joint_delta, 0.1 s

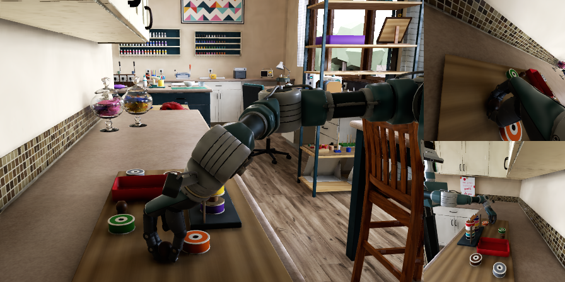R joints 86 -6 -95 73 -129 91 -80, 582 179 27, 1 0 -100, 94 -34 1, 13, tips 15 31 124, 24 58 126, 6 59 125, -10 43 56, -22 42 51. Torso joints 687. Base. Camera 373 745 366, 21 -95 -22, -98 -21 0

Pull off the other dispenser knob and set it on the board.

R502502500501502501498499t500500500i500501501m500500500r500500501l500500500 B500500500
